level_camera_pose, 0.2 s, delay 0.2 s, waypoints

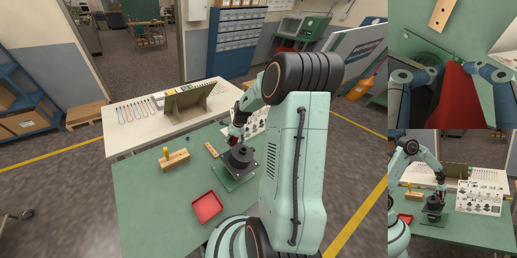R 234 622 493, 1 100 0, 87 -1 49, 36, tips 0 -22 144, 25 12 145, -25 12 145. Base. Camera 790, 0 72 69, 100 0 0
R559655373501600500587499549036t500500500i500500500m500500500 B500500500

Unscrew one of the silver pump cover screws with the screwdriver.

R560655370501600500587499549021t500532479i452477457m549478456
